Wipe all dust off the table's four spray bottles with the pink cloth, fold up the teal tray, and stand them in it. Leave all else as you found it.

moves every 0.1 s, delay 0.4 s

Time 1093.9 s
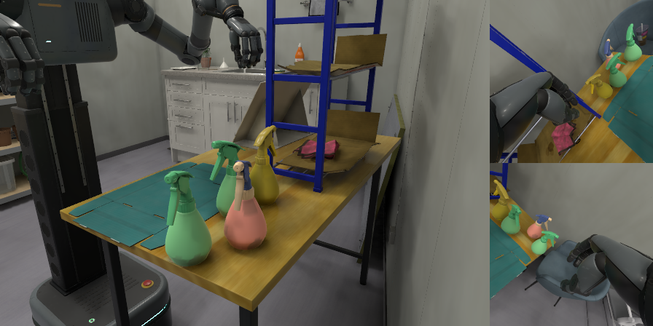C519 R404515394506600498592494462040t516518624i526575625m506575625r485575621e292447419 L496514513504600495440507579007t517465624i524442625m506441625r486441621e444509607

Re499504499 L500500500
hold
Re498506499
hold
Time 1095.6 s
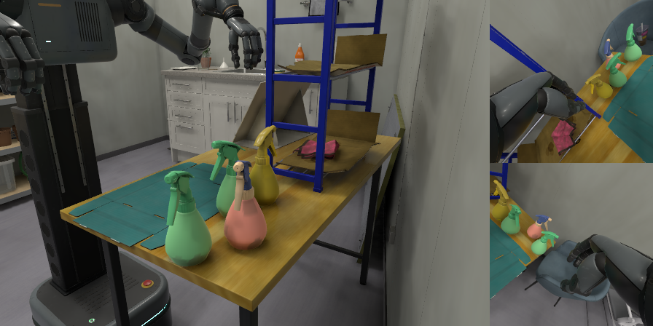C519 R405514394506600498592494462040t516518624i526575625m506575625r485575621e291452418 L496514513504600495440506579025t556446615i529399624m506410631r485423625e444509607

Lt494499502i498513512m500492495r500502501
Lt496515510i496539525m500534508r503526515
L504498496t489529512i493571524m500577490r507574509
R500501499 Lt477541507i492576510m500583463r508591473
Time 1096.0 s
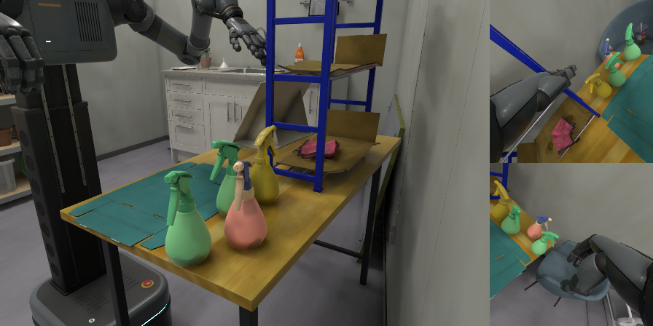C519 R404514394506600498592493462040t516518624i526575625m506575625r485575621e291452418 L495515514503600495440506579020t561399575i533360600m506367618r479361603e444509607

R500500501 L500500501t468543497m500552451r505565452
Lt476529496i498525495r501525460
Lt487514495
Lt491505496m500501496r500501494
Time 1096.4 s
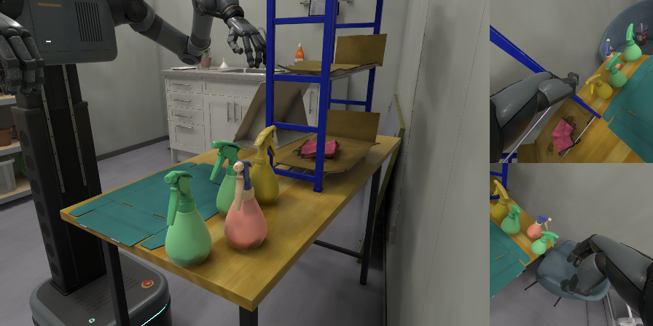C519 R405515393506600498592494462040t516518624i526575625m506575625r485575621e291452418 L496514512503600495440506580000t549425587i526427629m506440609r486435611e444509607

R500500499t501501500i500501500 Lt492505496m500500498r500500495
Rt518508500i501513500m500506501r500501500 Lt492504495
Rt543529492i503531496m500519503r499514502 Lt492505495i501490504
Rt551549476i505551484m500554494r497537497
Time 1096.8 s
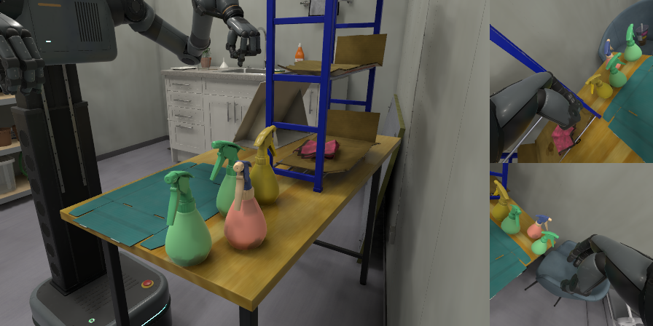C519 R405514394506600498592493462040t516518624i526575625m506575625r485575621e291452418 L496514513504600495440507579000t535451587i523461620m506456577r487460572e444509607

Rt534563460i505547478m500568478r495555486 Lt494502497
Rt501559458i504532480m500547480r495550477 L500500500t497501498
Rt484539472i502515488m500520487r497531480 Lt497500498
Rt486517489i501505496m500504497
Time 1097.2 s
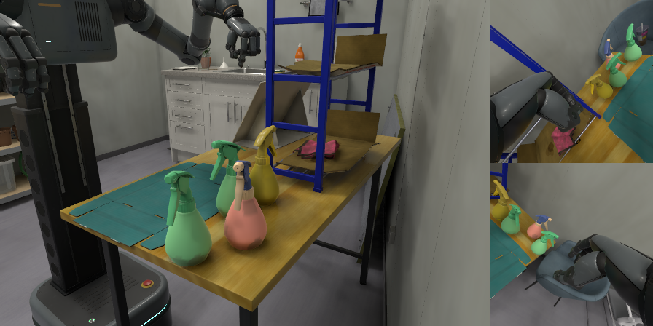C519 R405514394506600498592493462043t559543617i529606621m506599628r483591623e291452418 L496514513504600495440507579000t528456583i523453623m506456575r487460567e444509607

Rt497499502i499489510m500491507r500502498
Rt497485510i495458525m500451518r502477515
Rt489471513i492426524m500410497r507426515 Lt499499500i500501500
Rt476460508i493426511m500414466r508405480
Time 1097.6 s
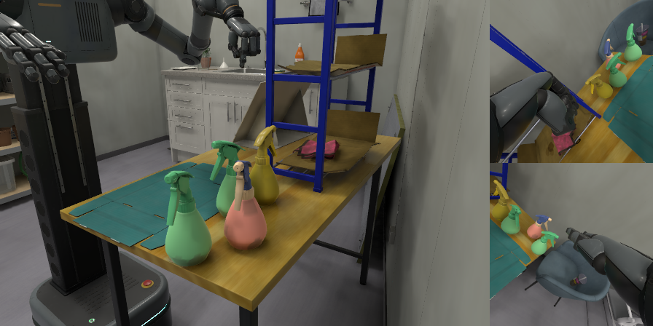C519 R405514394506600498592494462025t561601575i533639601m506647608r478642600e291452418 L496514513504600495440506579000t524457581i524452624m506456575r487460567e444509607

Rt468459498i496453500m500449451r505428452
Rt474469494r502471456
Rt486483496i500495499r500495481 Li500501500
Rt490493494i500501500m500500496r500499494
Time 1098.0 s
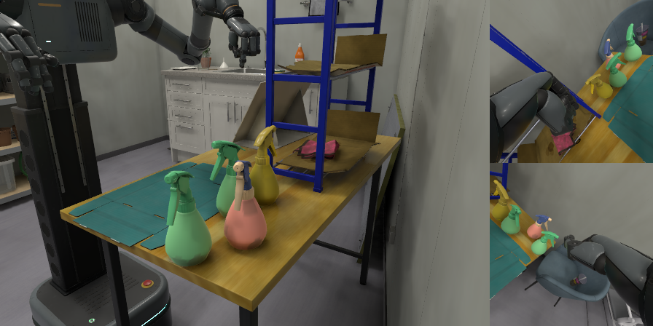C519 R405514394506600498592494462000t550575588i526571629m506559609r485569614e291452418 L496514513504600495440506579000t523456581i524452624m506456575r487460567e444509607

Rt491497495i500504501m500500498r500500496 B499500500
Rt491497494i500505502 B490500503
Rt491496496i501507503 Li500501500 B475500507
Rt491496494 B460499513
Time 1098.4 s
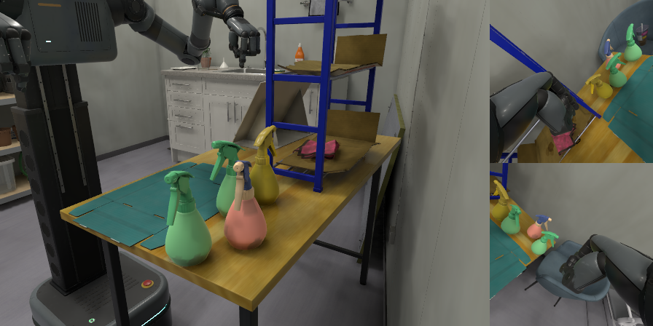C519 R405514394506600498592493462000t535548587i523542622m506544577r487540570e291452418 L496514513504600495440507579000t523456581i523453624m506456575r487460567e444509607

Rt491496496i501509504 B450499518
Rt492496495 B446499519
Rt492496496 B448499516
Rt494499497i501506503 B457499515
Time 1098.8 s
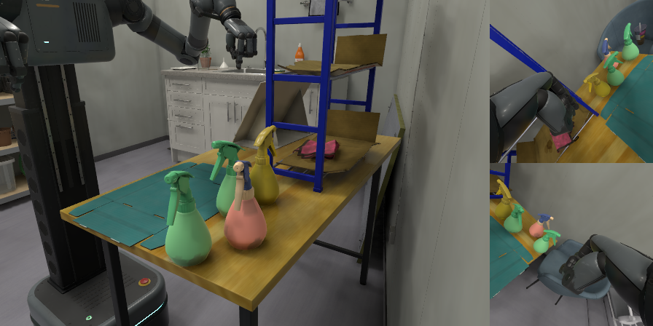C519 R401515397506600499592494462000t535546586i523535618m506544575r487540567e287452421 L492515516503600495439506579000t523456581i524452624m506456575r487460567e440509610

Rt498500498 B469499511
Rt498501498 B485499505
Ri500501500
Rt500501499
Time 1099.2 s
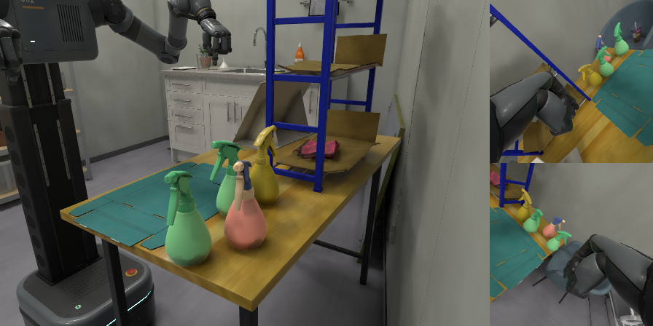C519 R387514415507600498594493467000t527542582i523544622m506544575r487540567e275452431 L472514539504600494436507576000t523456581i524453624m506456575r487460567e419509627

Rt499501499
Ri500499500
Ri500498499
Rt499501500i500499500
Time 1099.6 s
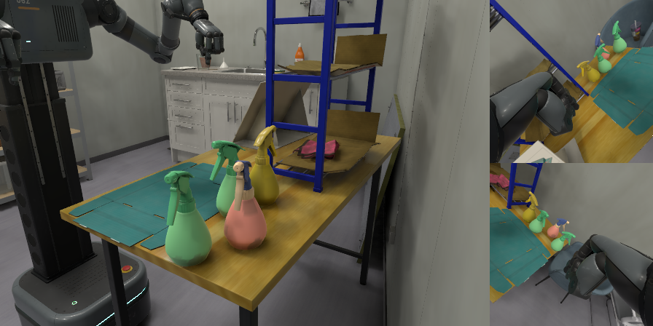C519 R385514419507600498595493468000t525543581i523547624m506544575r487540567e270452435 L468514544504600495434507575000t523456581i523453624m506456575r487460567e410509634

hold
hold
R501502499 L501502499 B500500500
R499507500e500507500 L499507500e500507500
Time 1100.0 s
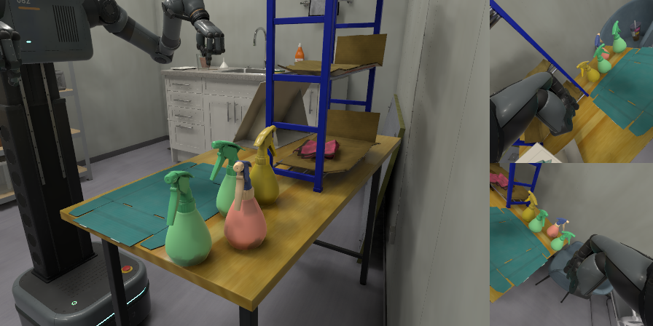C519 R385514418506600498595493468000t524544581i523546623m506544575r487540567e270452435 L468514543504600495434507575000t523456581i523453624m506456575r487460567e410509633

R499515501e500516500 L499515501e500516500
R500522501e500522500 L500522501e500522500
R501523500e500522500 L501523500e500523500
R501520499e499523500 L501520499e501521500
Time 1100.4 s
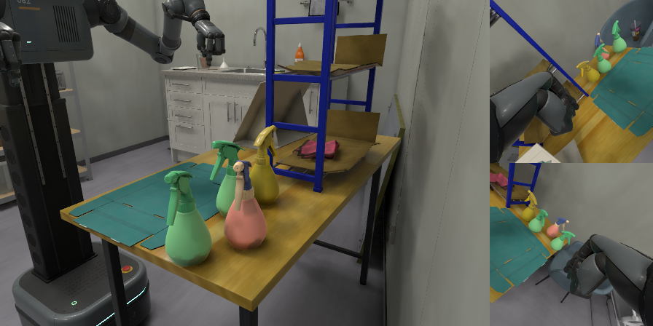C519 R385515418506600498595494468000t523544581i524548624m506544575r487540567e270452435 L469515543504600495435506575000t523456581i523453624m506456575r487460567e410509633

R500513500e499517500 L500513500e501515499
R499504500 L499504500
hold
hold
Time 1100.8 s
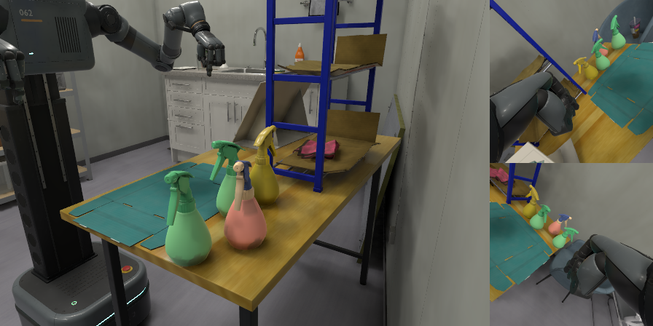C519 R385525418506600498595494468000t523544581i524548624m506544575r487540567e270462435 L469525543504600495435506575000t523456581i523453624m506456575r487460567e410519633

hold
hold
hold
R500500499499500500500
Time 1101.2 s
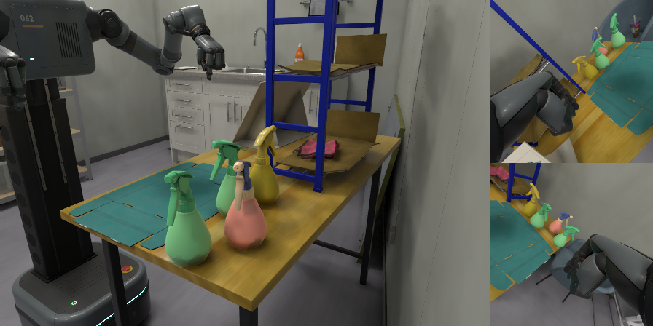C519 R385526418506600498595493468000t523544581i524548624m506544575r487540567e270464435 L468526543504600495435507575000t523456581i523453624m506456575r487460567e410521633

R501499498498499501500
R503499496496498502500
R505498494495497502500
R506497494493496502500
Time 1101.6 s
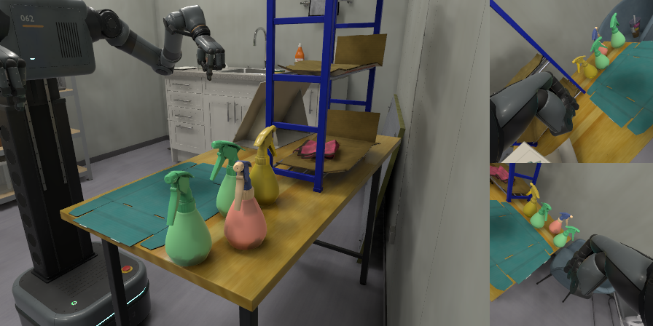C519 R385526418506600498595493468000t523544581i524548624m506544575r487540567e270464435 L468526543504600495435507575000t523456581i523453624m506456575r487460567e410521633

R508497494492495502500
R512497494491493503500
R516498495490492504500e519490491
R520499499489491503500
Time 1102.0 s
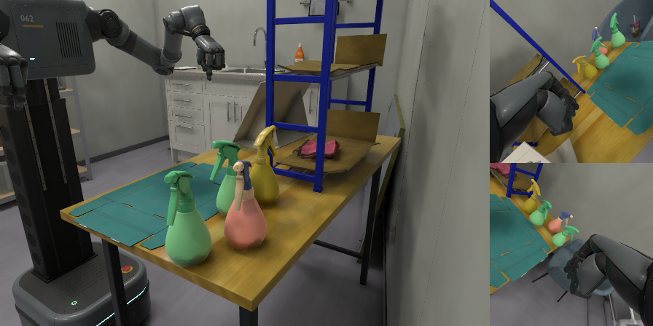C519 R387526415504599491596494473000t523544581i524548624m506544575r487540567e273461434 L468526543504600495434506575000t523456581i523453624m506456575r487460567e410521633

R525502503489488503500
R530501507489487502500e528497488
R533503514490486501500e530502488
R537507521492484500500e532508487
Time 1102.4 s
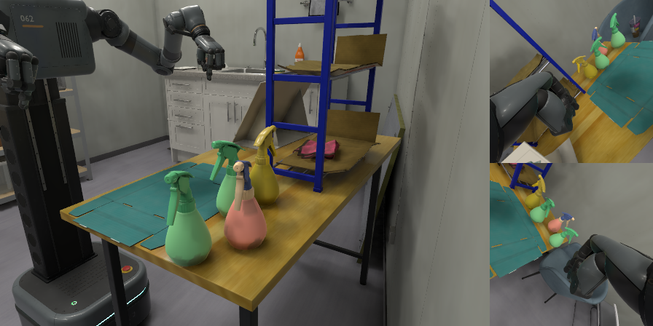C519 R393525413501597476599496484000t523544581i524548624m506544575r487540567e281457430 L468526543504600495435507575000t523456581i523453624m506456575r487460567e410521633

R540507527494483499500e533514487
R541510533495483497500e535519488
R543511540497483495500e535526489
R543510545500484494500e535532491
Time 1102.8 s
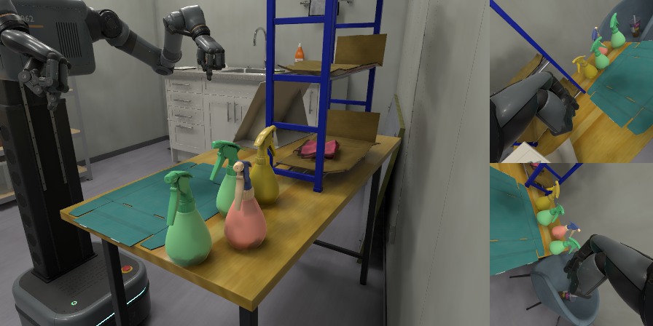C519 R405526417504593464600497503000t523544581i524548624m506544575r487540567e291456426 L468526543504600495435507575000t523456581i523453624m506456575r487460567e410521633

R541508547502485492500e531540493
R538505548504487490500e526547495
R534502544506489488500e521552500
R531498538508492487500e516557504
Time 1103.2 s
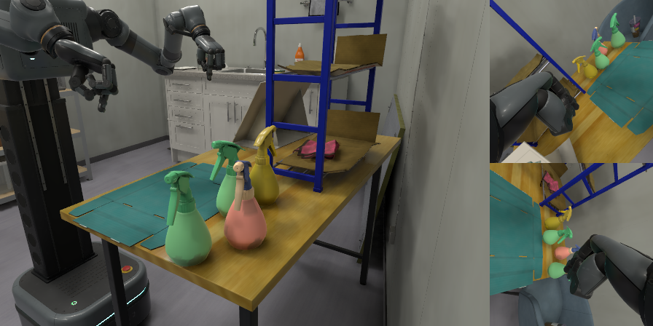C519 R424530432517590461596494528000t523544581i524548624m506544575r487540567e307464421 L468526543504600495434506575000t523456581i523453624m506456575r487460567e410521633

R527495530510496486500e512560509
R523493519511500486500e505560513
R519493506512503487500e500560518
R514496493512506487500e496560523
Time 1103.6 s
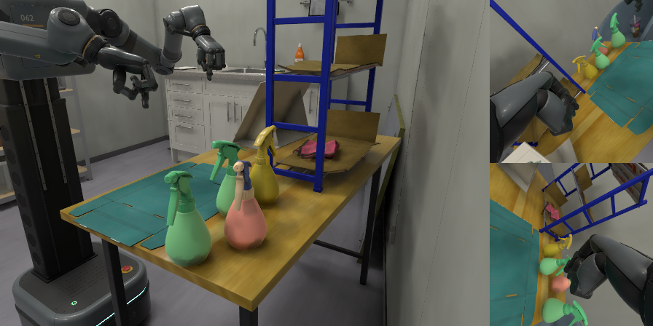C519 R442531455539588474586475545000t523544581i524548624m506544575r487540567e321489420 L468527543504600495434506575000t523456581i523453624m506456575r487460567e410521633

R509500485512509488500e492560529
R504506482512510488500e490559535
R501511483511510488500e488555541
R497516482509511489500e488551546
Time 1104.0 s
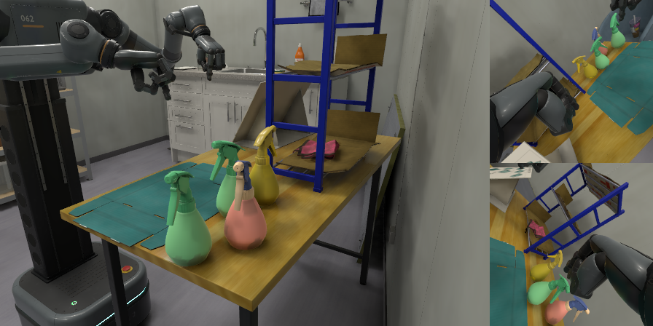C519 R452528459555583488580452535000t523544581i524548624m506544575r487540567e322514427 L468526543504600495435507575000t523456581i523453624m506456575r487460567e410521633

R492520480507512490500e487545549
R488524478506513492500e487538549
R484527476506513494500e487531549
R481530475505513496500e488525547
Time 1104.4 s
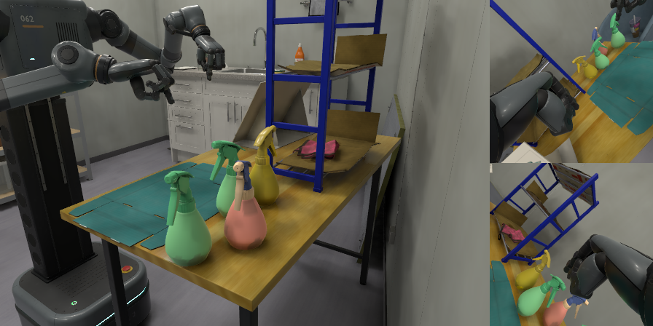C519 R453532451566575492575435514000t523544581i524548624m506544575r487540567e317537444 L468526543504600495435507575000t523456581i523453624m506456575r487460567e410521633

R479531476504513498500e489519544
R478531478503512500500e491515540
R478529481502511501500e492511536
R479526484502510501500
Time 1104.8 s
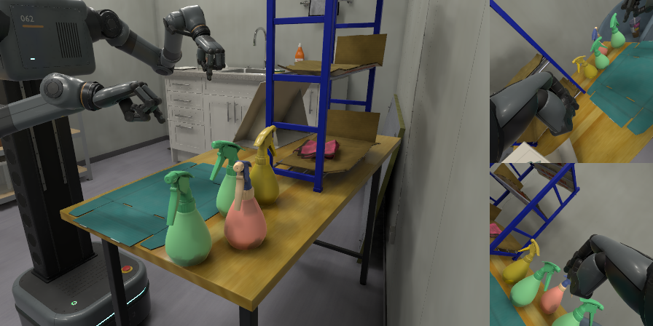C519 R447541441571570487570428496000t523544581i524548624m506544575r487540567e312548459 L468526543504600495435506575000t523456581i523453624m506456575r487460567e410521633

R481523487502509501500
R485518491501506502500
R490512495501504501500
R494506497
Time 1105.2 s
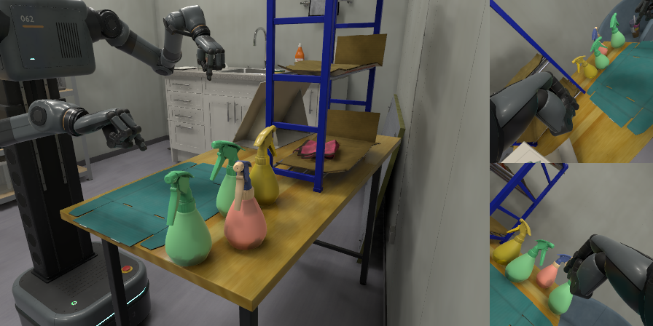C519 R438554431568570479568429481000t523544581i524548624m506544575r487540567e307555476 L468526543504600495435506575000t523456581i523453624m506456575r487460567e410521633

R498502499500501500500
hold
hold
R500501500 L500502499
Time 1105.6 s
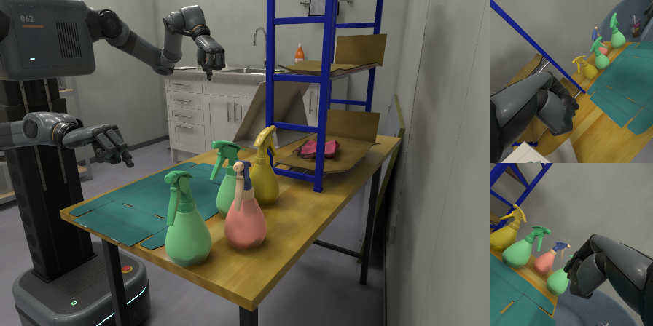C519 R432562428565572475566430473000t523544581i524548624m506544575r487540567e305556484 L468526543504600495435507575000t523456581i523453624m506456575r487460567e410521633

R500505500 L501509495496499499500
R500510500 L503518489492499497500
R500514500500499501500 L506530482488498495500
R500516501 L507539476484497493500
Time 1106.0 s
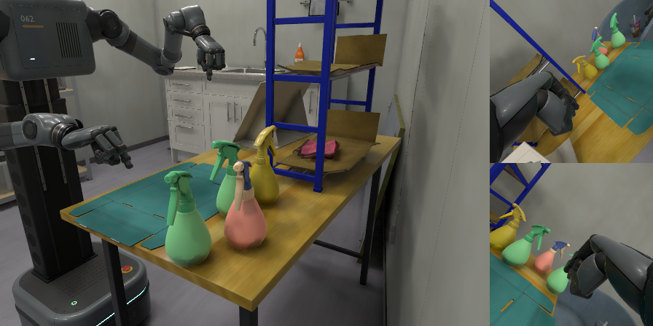C519 R432562427565572474566430473000t523544581i524548624m506544575r487540567e305557485 L468527543504600495435506575000t523456581i523453624m506456575r487460567e410521633

R500520500 L507544473484497492500
R500523500 L507544473485497492500
R499525500 L507543473487497491500
R499525501 L506543472489496490500
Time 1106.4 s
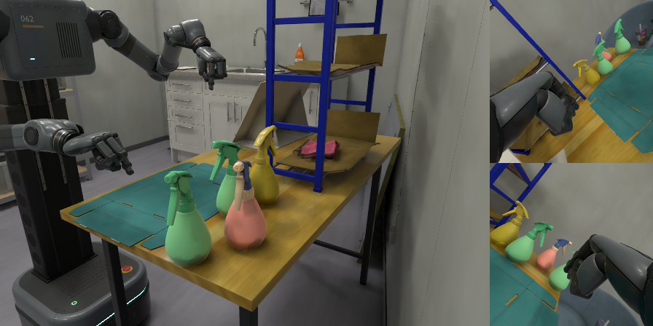C519 R432566427564572475567431474000t523544581i524548624m506544575r487540567e305557485 L471536536509598481433520572000t523456581i523453624m506456575r487460567e405527632

R500524500 L506544471491497489500
R500523500 L506545470492498489500
R500522500500501500500 L506544470493499488500
R500521500 L507543471494499488500
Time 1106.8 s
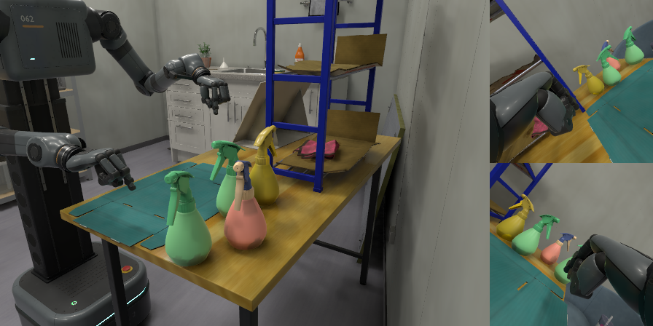C519 R432578428564572475567431474000t523544581i524548624m506544575r487540567e306557487 L475556523524589461434544561000t523456581i523453624m506456575r487460567e390544621

R500519500 L506544472495499488500
R500518500 L505544474496500489500
R499515500 L503540482497500492500
R499512501 L502533490498500495500
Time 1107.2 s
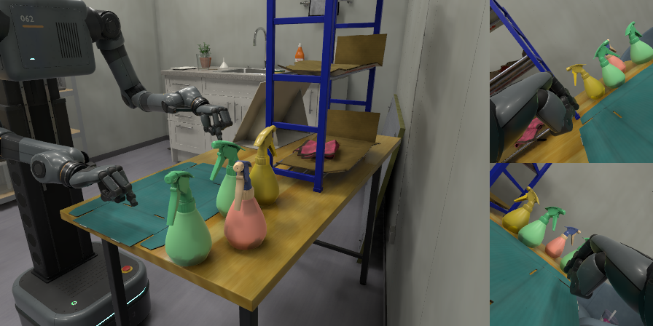C519 R432586428564572474567431473000t523544581i524548624m506544575r487540567e307557488 L478572511537581454441559555000t523456581i523453624m506456575r487460567e382552609

R500509501 L501526496
R500508500 L501518499
R500508500 L500513501
R499508500 L500509500
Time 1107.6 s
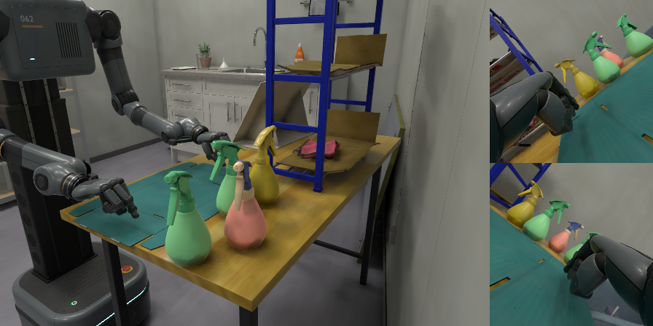C519 R432594427564572474567431473000t523544581i524548624m506544575r487540567e310557489 L481591501548572450450569552000t523456581i523453624m506456575r487460567e378556591

R500506500 L500507500
R500506500 L500505500
L500505500
R500506499 L500505500
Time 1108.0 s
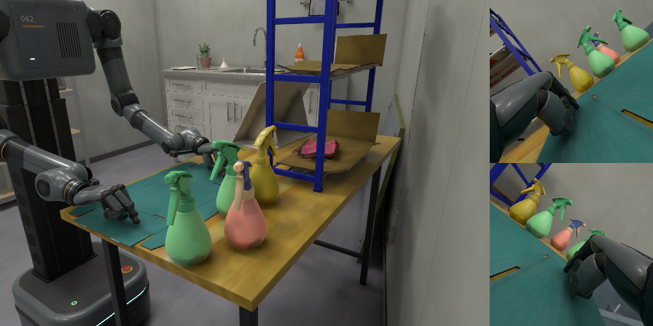C519 R432598428564572474567431473000t523544581i524548624m506544575r487540567e311557489 L481598501548572450450570551000t523456581i523453624m506456575r487460567e379556589

Ri500497499
hold
Ri500496499 Li500502499
hold
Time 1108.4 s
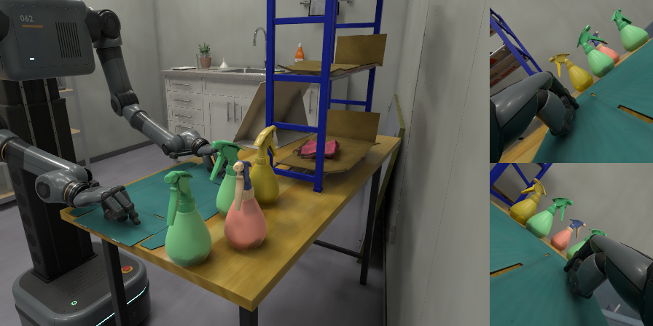C519 R432598428565571474566430474000t523544581i524549624m506544575r487540567e311557489 L481598501549571449450570551000t523456581i524452624m506456575r487460567e379556588

Ri500495498
R500505499 L501505500
R500504500 L500505500
R496504502i500496499 L496505502
R491504504 L491505504
R484504507i499494498 L484505507
R479503509i499492497 L479504509
R477503510 L477504510
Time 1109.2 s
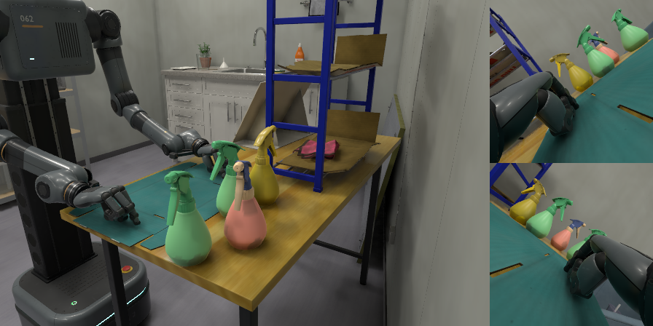C519 R432598428565572474566430473000t523544581i524549624m506544575r487540567e311557489 L481598501549571449450570551000t523456581i524452624m506456575r487460567e379556588

R478504511i499492497 L478505510
R478504511 L478505510i500503499
R478504510 L477504510
R477504510 L477504510i500504498
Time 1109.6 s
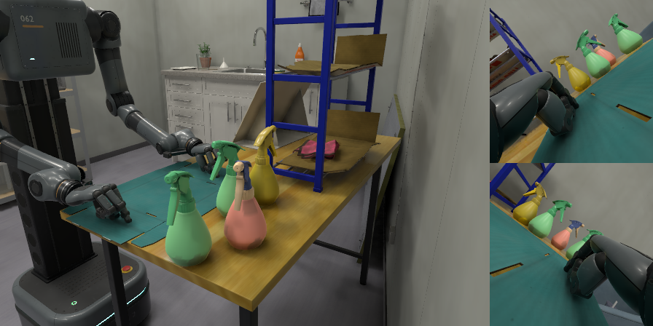C519 R423598431565572474567430473000t523544581i524548624m506544575r487540567e303557493 L473598505549571450450570551000t523456581i524451624m506456575r487460567e371557592

R477504511i499492497 L477504510i500505498
R477503511 L477504510
R478503510 L478505510i500506497
R482503508 L482505508
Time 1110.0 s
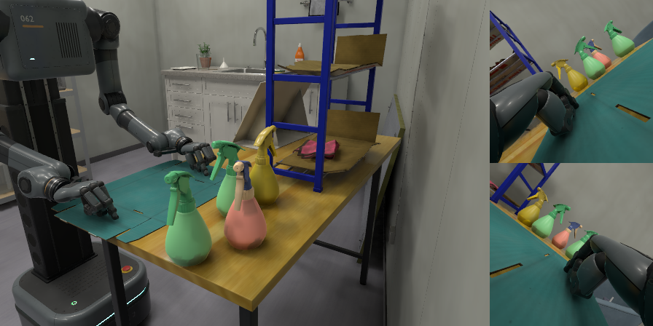C519 R414598435565572474567430473000t523544581i524548624m506544575r487540567e294556497 L464598509549571450450570551000t523456581i524451624m506456575r487460567e362556596

R487504506 L487505506
R493504503 L493505503
L497505502i500506497
hold
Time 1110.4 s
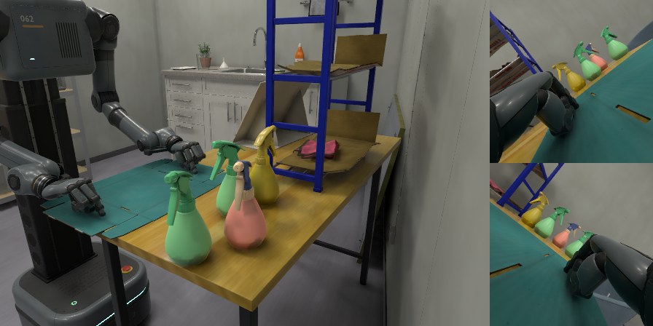C519 R405598439565572474567430473000t523544581i523547624m506544575r487540567e286554501 L455598513549571450450570551000t523456581i524452624m506456575r487460567e354555600

Li500506497
R499502501 L498503501i500505497
R499495501 L498496501
R501488500500500502500 L497486501503502502500i500504498
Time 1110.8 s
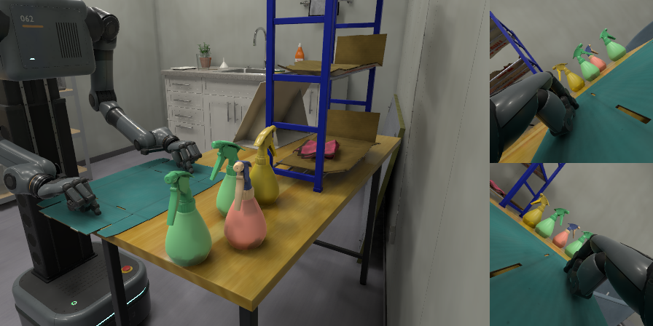C519 R404598440565572474566430473000t523544581i523547624m506544575r487540567e285553501 L454598513549571449450570551000t523456581i524452624m506456575r487460567e352554601

R508486498499498508500i500496498 L489474502509508505500i500503498
R515490497497496514500i500501500 L478468504517515510500i500501500
R520496495497495520500 L467469506523519514500i500499500e554477565
R524500495498493524500i500502501 L459473506526521516500e565471554
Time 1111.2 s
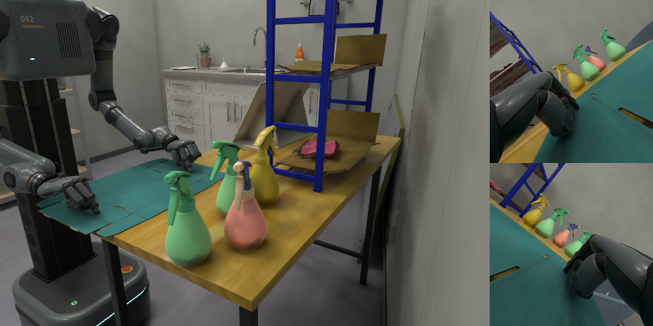C519 R404597440564572474567431473000t523544581i523545623m506544575r487540567e284553502 L453597514548572450450569552000t523457581i523454623m506456575r487460567e352554601

R527499496499490526500 L454482506526520515500e558472535
R528497497501489527500e532491431 L453491507523516512500i500498501e543479519
R529492499504487528500i500501501e544485432 L451497509520512510500e525488508
R530487503508485528500 L449502511519510508500i500499500
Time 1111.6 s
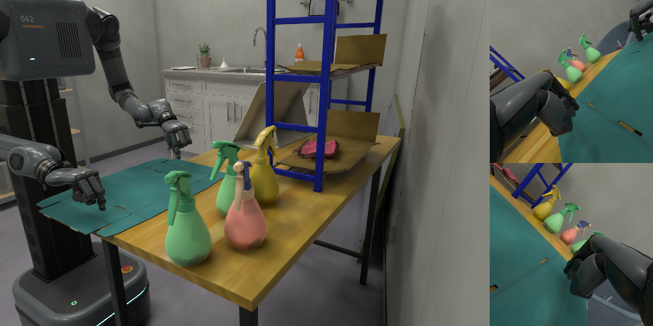C519 R411594439544586475586452482000t523544581i523545623m506544575r487540567e288555487 L439583516522592467457540581000t523457581i523454623m506456575r487460567e371545627

R529482505509485526500 L449504511518509507500i500501500
R528480506510486524500 L450504510517508506500
R523482505509488520500 L459503508514507505500
R517486505507491515500 L470503506510505504500
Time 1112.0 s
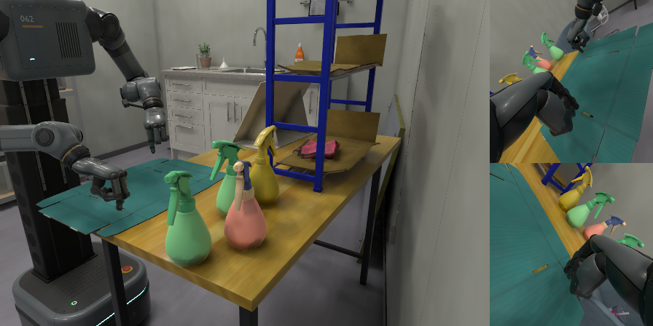C519 R421592438514597482599485496000t523544581i524547624m506544575r487540567e299551465 L420582520505599491469510595000t523456581i524452624m506456575r487460567e382540632

R509492503504495508500 L483502503506503502500
hold
hold
hold
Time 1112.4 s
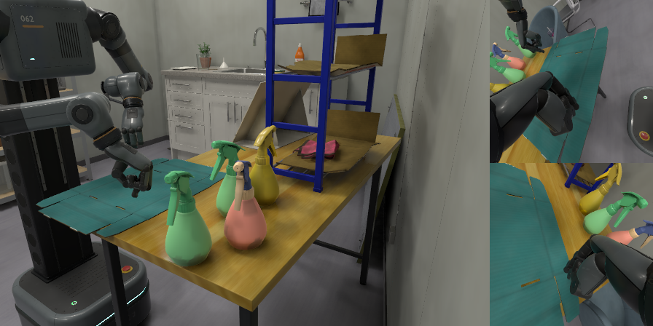C519 R431585441483598494597517515000t523544581i523547624m506544575r487540567e324540449 L401584525498599513480486597000t523456581i523453624m506456575r487460567e384540630

hold
L500500500t500500507i501492503m500500504r500500501
Lt498508528i502472505m500495522r500501513
Lt495532541i504459503m500471542r500491537
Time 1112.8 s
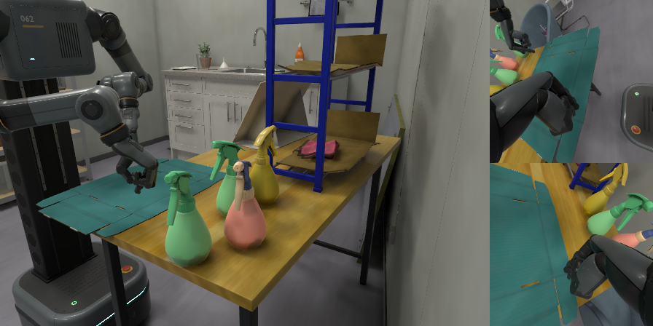C519 R432583442479598496596521519000t523544581i523547624m506544575r487540567e331537448 L398584525497599517482483597000t523456581i523453624m506456575r487460567e384541629

Lt495550533i504454498m500448542r497456552
Lt496548514i503470496m500449526r495439540
Lt498528501i502481496m500467509r496449516
Lt499512498m500482501
Lt500505499m500491499r499487497
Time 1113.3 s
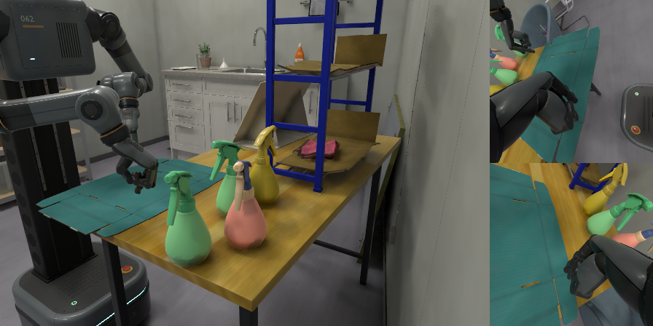C519 R432583442479598496596521518000t523544581i523547624m506544575r487540567e330537448 L398584525497599517482483597008t521464608i526428629m506451599r487461583e384541629

hold
Rt500501505i500506502
Rt499495524i502523505
Rt496474540i504541503
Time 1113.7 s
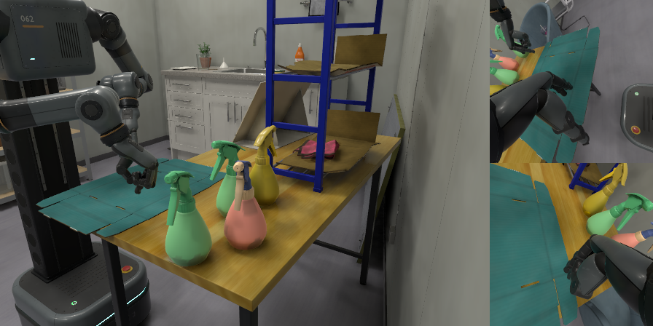C519 R432583442479598496596521518000t523544581i523547624m506544575r487540567e330537448 L398584525497599517482483597096t517511622i529396624m506396626r483400622e384541629

Rt494449535i504547498
Rt495449518i503537495
Rt498470503
Rt499487498
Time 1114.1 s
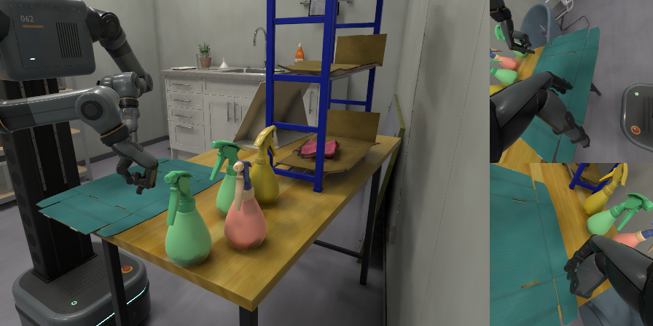C519 R432583442479598496596521518000t523543596i525561628m506544575r487540567e330537448 L398584525497599517482483597096t517513622i529395624m506393625r482393621e384541629

Rt500496499
Rt500497499
hold
hold
